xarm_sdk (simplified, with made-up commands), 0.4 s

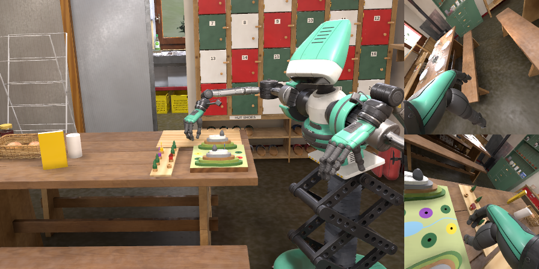R 512 -470 102, 2 4 -100, 89 46 3, 24, tips 15 27 125, 24 67 126, 7 66 125, -10 40 66, -21 39 60. L 373 544 285, -1 0 -100, -100 0 1, 96, tips 15 12 123, 21 -106 124, 4 -106 125, -13 -107 122, -28 -104 102. Base. Camera 986 1407 693, -25 -92 -29, -96 27 -3
right.set_servo_cartesian([512.5, -469.7, 102.0, 178.0, -1.3, 117.3])
right.set_gripper_position(213)
right.move_thumb(15.3, 27.4, 124.5)
right.move_index(24.1, 66.6, 125.9)
right.move_middle(6.5, 66.4, 125.5)
right.move_ring(-9.8, 40.4, 66.2)
right.move_little(-21.4, 38.8, 59.7)
left.set_servo_cartesian([373.4, 544.0, 285.3, 179.5, 0.0, -90.1])
left.set_gripper_position(850)
left.move_thumb(15.1, 12.0, 123.1)
left.move_index(21.1, -105.7, 124.2)
left.move_middle(4.0, -106.2, 125.3)
left.move_ring(-12.5, -106.9, 121.5)
left.move_little(-28.1, -104.4, 102.2)
base.move(0.0, 0.0, 0.0)

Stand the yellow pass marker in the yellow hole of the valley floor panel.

right.set_servo_cartesian([614.5, -518.4, 101.1, 177.8, -0.2, 99.0])
right.move_thumb(15.4, 27.0, 124.5)
right.move_index(24.1, 66.7, 125.8)
right.move_middle(6.5, 66.4, 125.4)
right.move_ring(-9.8, 40.6, 66.2)
right.move_little(-21.2, 38.7, 59.7)
left.set_servo_cartesian([373.8, 544.1, 285.0, 179.5, 0.0, -90.1])
base.move(0.0, 0.2, 0.0)
